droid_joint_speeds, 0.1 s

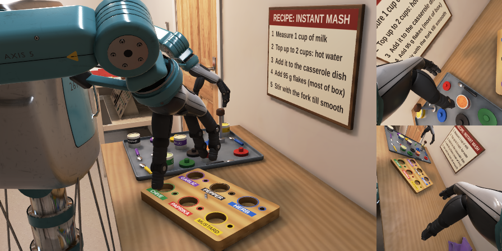R joints 71 94 -65 103 118 -65 -47, 390 -431 311, 1 0 -100, 62 78 1, 96, tips 15 -12 123, 21 106 124, 4 106 125. L joints 90 63 -98 120 47 -62 67, 481 262 222, 0 0 -100, -100 4 0, 83, tips 15 2 125, 24 -95 125, 6 -97 125. Torso joints 384. Base. Camera 394 -923 530, 1 95 -31, 100 -2 -5

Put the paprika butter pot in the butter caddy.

[-0.04, 0.04, -0.05, -0.21, 0.23, -0.21, -0.59, 0.00, 0.000, 0.000, 0.000, 0.000, 0.000, 0.000, 0.000, 0.000, 0.000, -0.47, 0.08, -0.12, -0.18, -0.52, 0.48, 0.07, 0.23, 0.000, 0.019, -0.003, 0.000, 0.000, 0.000, 0.000, 0.000, 0.000, 0.000, 0.000, 0.000, 0.00]
